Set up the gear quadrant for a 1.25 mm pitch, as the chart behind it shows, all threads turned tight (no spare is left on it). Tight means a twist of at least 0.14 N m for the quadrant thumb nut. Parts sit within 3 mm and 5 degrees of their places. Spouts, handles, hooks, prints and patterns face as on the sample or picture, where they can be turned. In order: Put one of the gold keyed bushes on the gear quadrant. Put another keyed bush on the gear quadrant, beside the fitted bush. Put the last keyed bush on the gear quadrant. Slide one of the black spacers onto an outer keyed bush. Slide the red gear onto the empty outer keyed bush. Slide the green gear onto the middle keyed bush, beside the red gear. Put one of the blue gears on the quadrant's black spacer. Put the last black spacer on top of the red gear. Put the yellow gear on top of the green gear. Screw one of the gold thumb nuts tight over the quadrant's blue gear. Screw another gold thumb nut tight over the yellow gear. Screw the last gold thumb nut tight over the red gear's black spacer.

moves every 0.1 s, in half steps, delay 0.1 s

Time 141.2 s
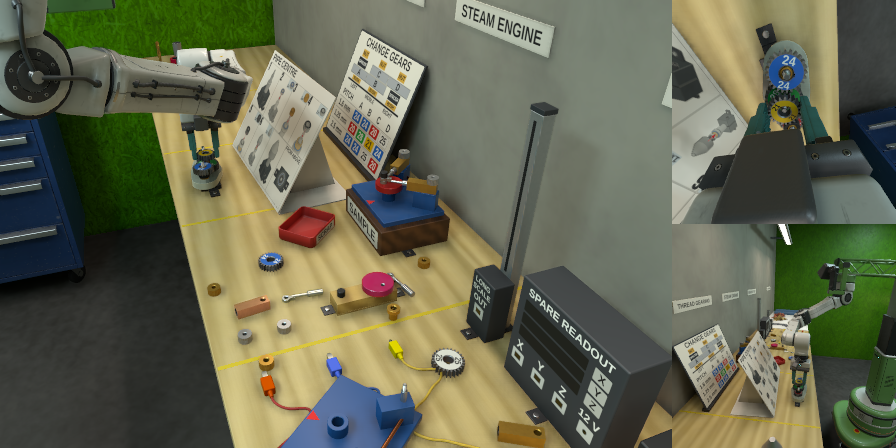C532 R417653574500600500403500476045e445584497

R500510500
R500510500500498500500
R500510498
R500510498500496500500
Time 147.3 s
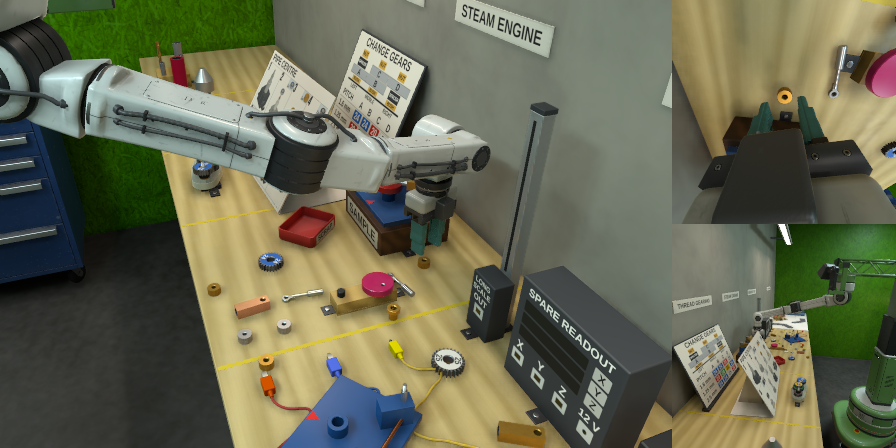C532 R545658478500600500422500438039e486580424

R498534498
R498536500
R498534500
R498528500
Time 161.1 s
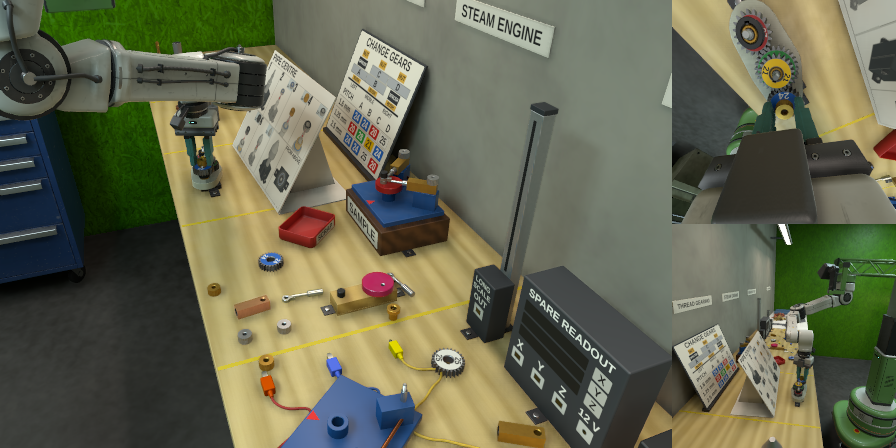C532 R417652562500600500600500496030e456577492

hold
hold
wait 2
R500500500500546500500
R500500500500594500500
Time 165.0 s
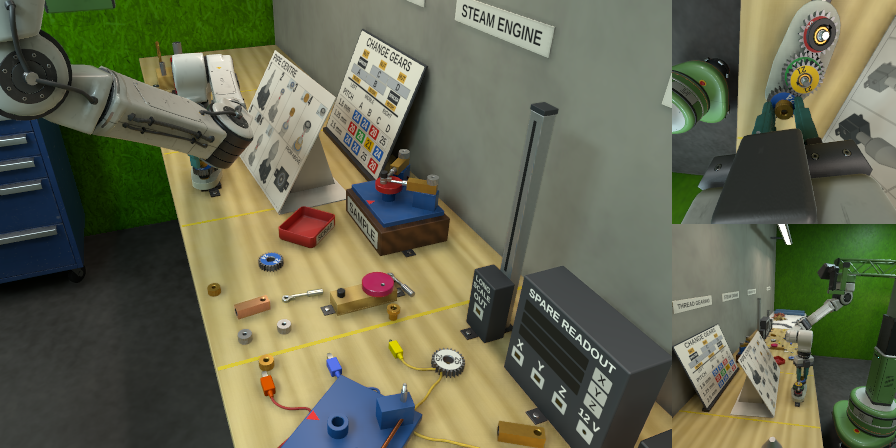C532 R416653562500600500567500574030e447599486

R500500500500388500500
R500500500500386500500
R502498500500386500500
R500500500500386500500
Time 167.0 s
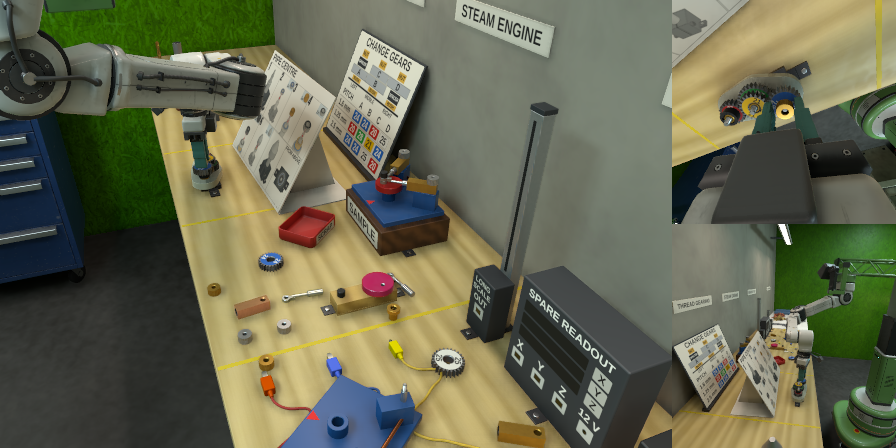C532 R417652562500600500518500402030e456580491

R500500498498386500500
R500498500500386500500
R500500500500384500500
R500500500500392500500
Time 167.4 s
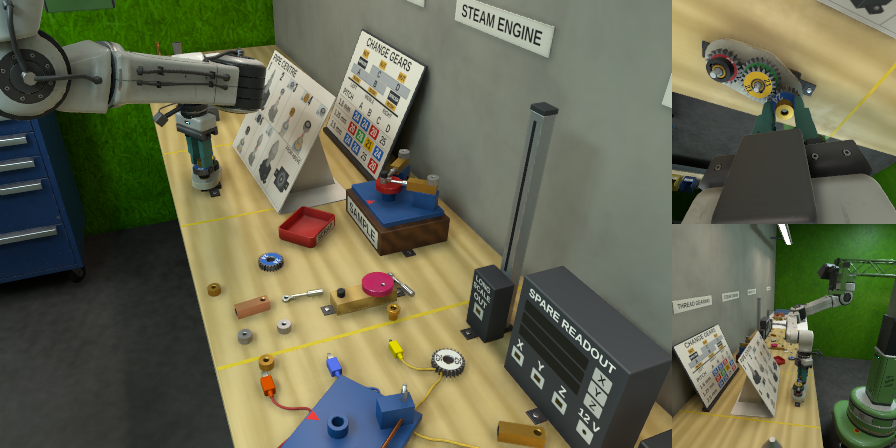C532 R417652562500600500590500457030e456577492

R498498500500432500500
hold
R500500500500496500500
R500500500500500500483
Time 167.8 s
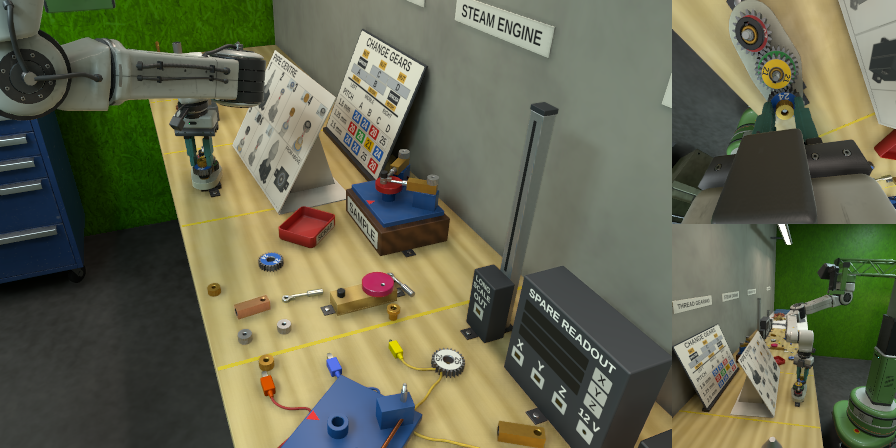C532 R416652562500600500600500496030e456576492

hold
hold
hold
hold
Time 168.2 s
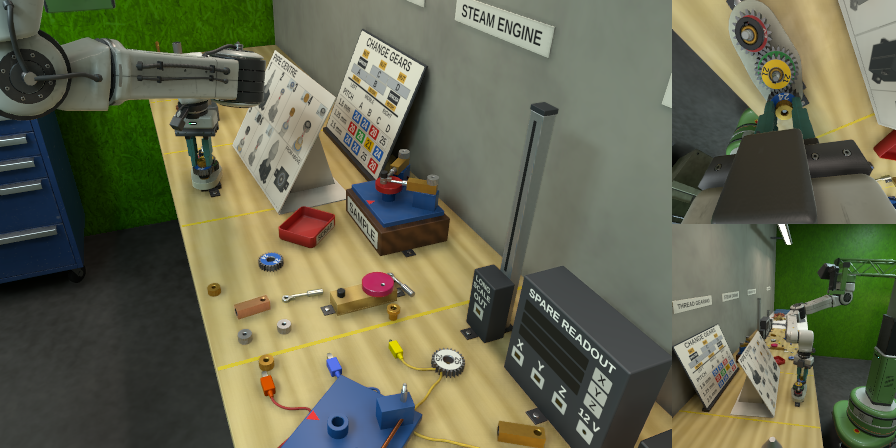C532 R417653562500600500600500496024e456576492

hold
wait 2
R500498498500546502500e500510498
R500498498500592502500
R500500500500612500500
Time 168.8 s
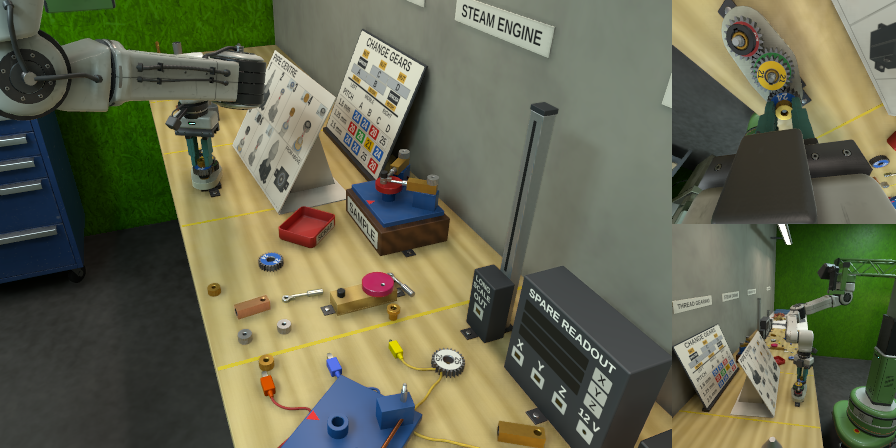C532 R417653562500600500597500474023e456576492

R498500500500616500500e497516494
R498500500500616502500
R498500500500614502500
R498500500500614500500
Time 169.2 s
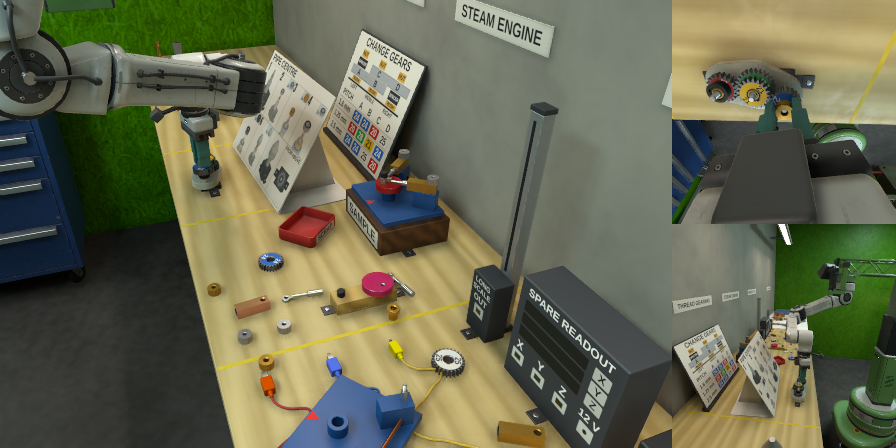C532 R417653562500600500546500411023e456579491

R498500500500614500500
R498500500500614500500e495520495
R498500500500614500500
R498500500500616500500
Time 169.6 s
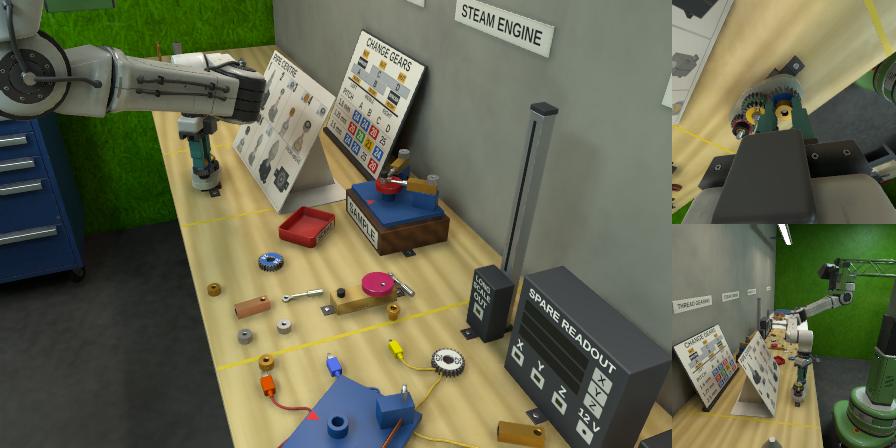C532 R417653562500600500455500411023e455583490

R498500500502616500500
R498500500502614500500
R498500500500614500500
R498500502500614500500e491524493
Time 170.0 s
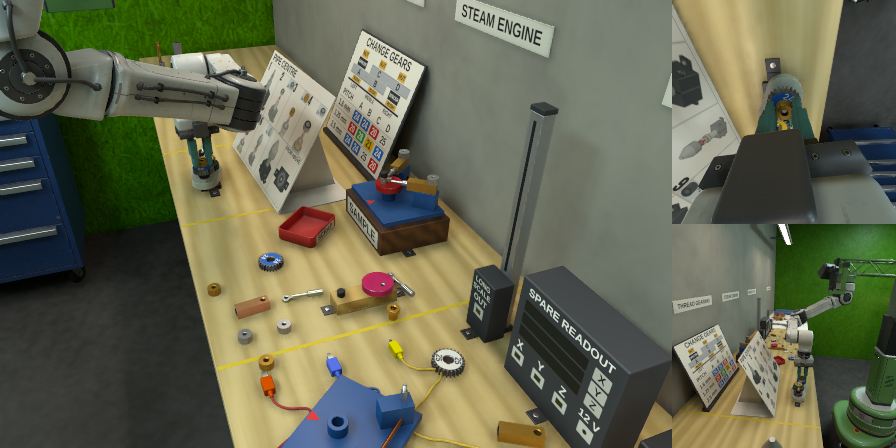C532 R417653562500600500407500464023e454585489

R498500502500614500500
R498500502500614500500
R500500502502616500500
R500500502502616500500
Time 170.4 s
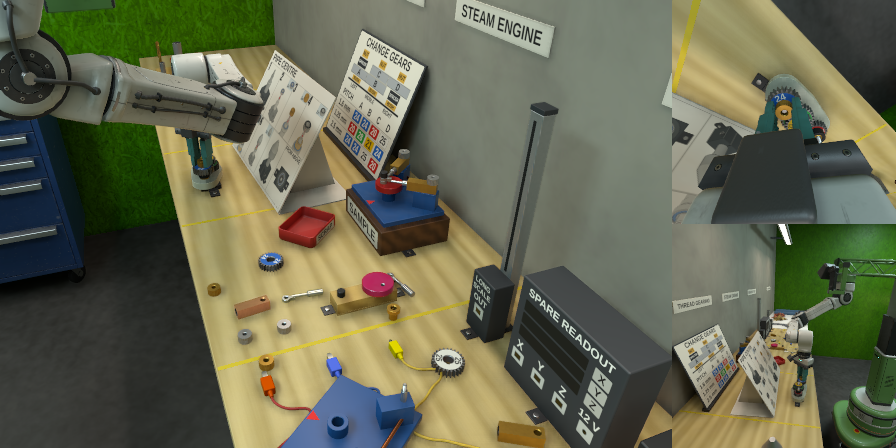C532 R416653562500600500416500554023e452590488

R500500502500614500500
R500500502500614500500e487524494
R500500502500614500500
R500500500500614500500
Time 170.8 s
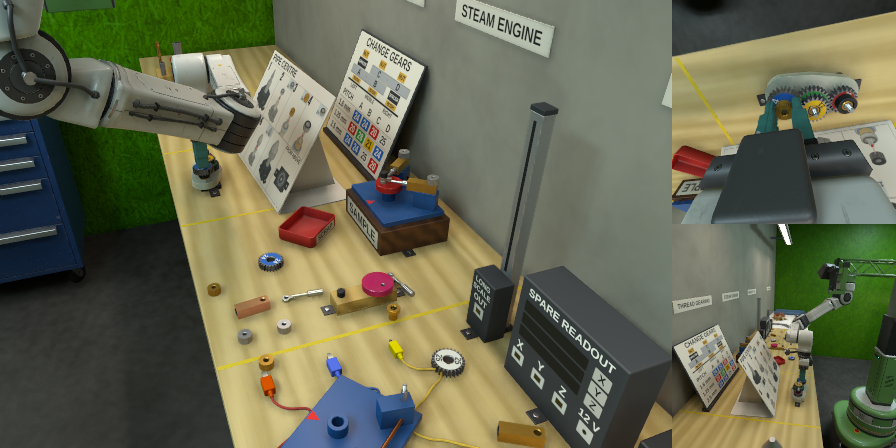C532 R416653562500600500484500599023e450595487

R500500500500614500500
R500500500500616500500
R500500500500608500510
R500500500500568500507
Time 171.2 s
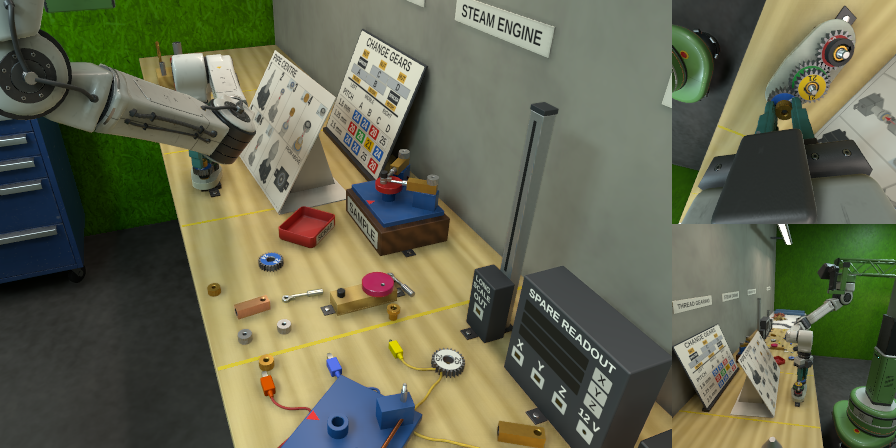C532 R416653562500600500561500579023e448599485

R500500500500526500500
hold
hold
hold
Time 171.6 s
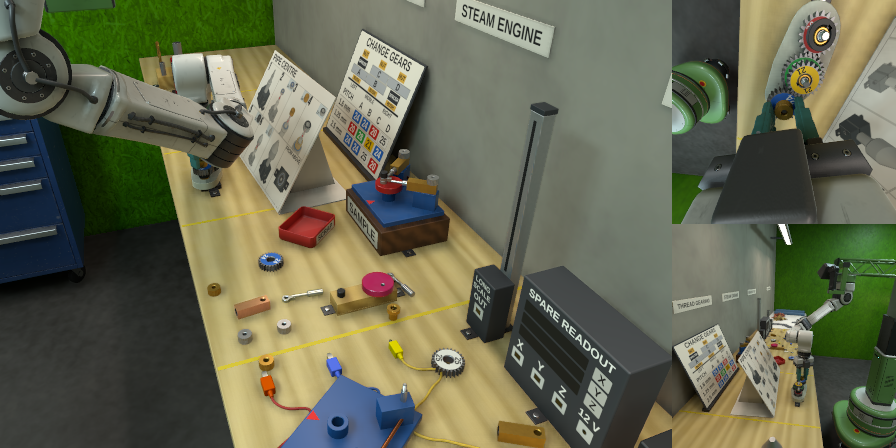C532 R416653562500600500570500572030e447600485

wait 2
R500498500500454500500e502496502
R500498500500406500500
R500498500500386500500
R500500500500386500500
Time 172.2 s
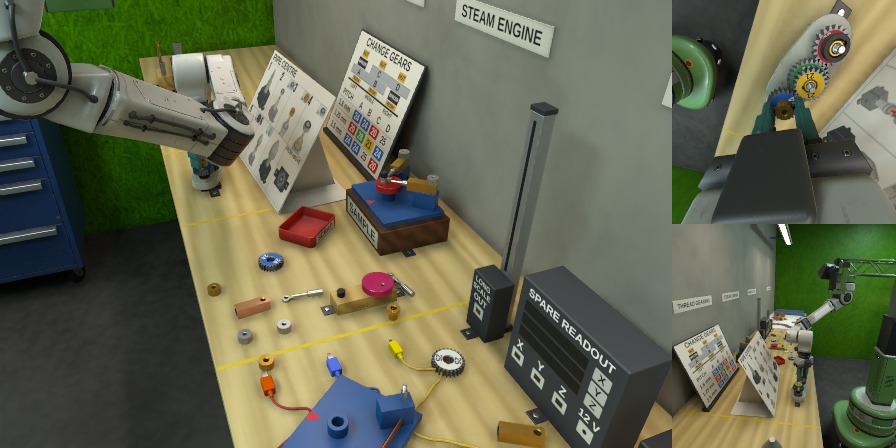C532 R416653562500600500543500590030e448598486

R500500500500386500500
R500500498500386500500
R500498498500386500500
R500498500500386500500e508484503
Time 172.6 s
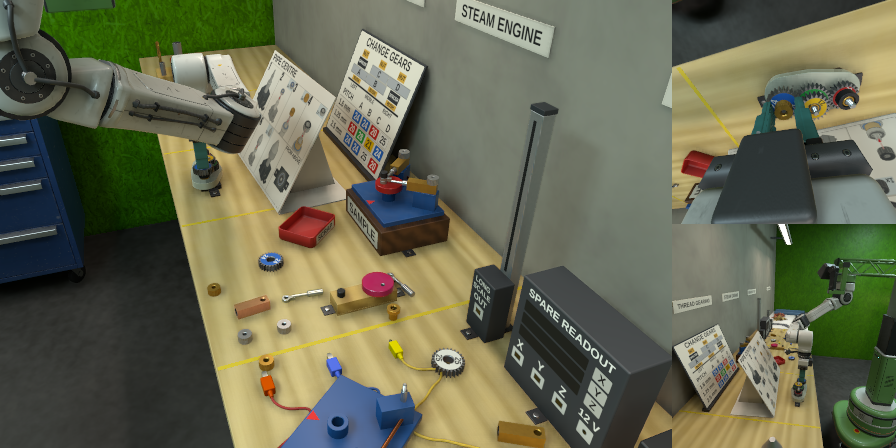C532 R416653562500600500452500588030e452592487

R500500500500386500500
R500500500500386500500
R500498500500386500500
R500498500500386500500
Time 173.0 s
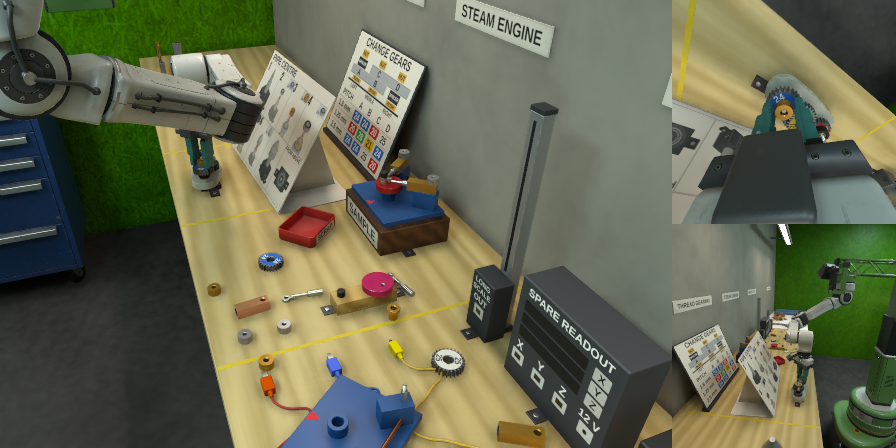C532 R416653562500600500403500523030e453588489

R500500500500386500500
R500500500500386500500e506488501
R500498500500386502500
R500498498500386502500
